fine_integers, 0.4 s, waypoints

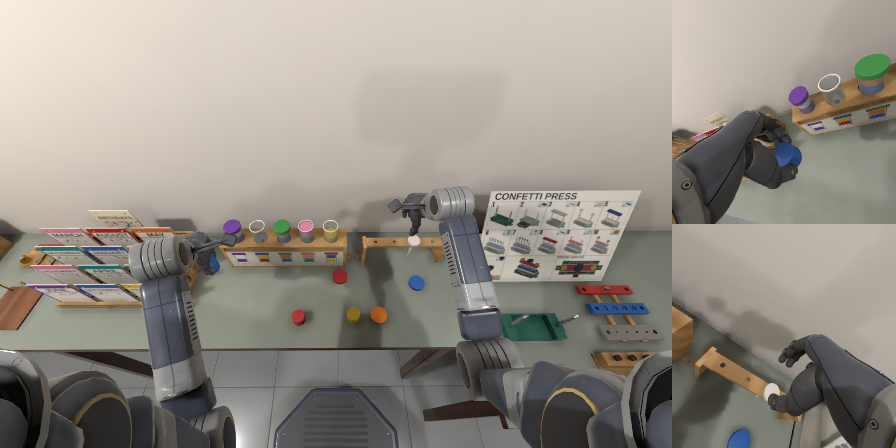R 576 -213 993, 0 0 -100, 100 1 0, 51, tips 15 14 125, 24 80 126, 7 80 125, -10 40 66, -21 38 59. L 436 316 1008, 0 0 -100, -92 -39 0, 31, tips 15 -23 124, 24 -67 125, 6 -69 125, -10 -42 56, -22 -41 51. Base. Head 0 52. Camera 108 0 1588, 61 0 -79, 0 -100 0
57598,-21262,99292,-22100,-22311,34,5098,1462,1382,12453,2364,7968,12586,658,7992,12522,-977,4010,6569,-2141,3845,5926,43555,31646,100820,-26158,17382,83,3053,1501,-2279,12437,2378,-6735,12515,585,-6927,12533,-1044,-4197,5620,-2171,-4138,5091,0,0,0,11,9077

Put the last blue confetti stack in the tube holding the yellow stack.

57670,-24654,95628,-22111,-22315,44,5096,1469,1368,12455,2362,7988,12588,655,8005,12522,-978,4010,6582,-2096,3860,5877,47477,22083,102649,-25833,17927,67,1560,1534,-3687,12135,2288,-6150,12358,563,-6223,12342,-1005,-4152,5659,-2123,-4139,5073,3,-2,0,-2,9063
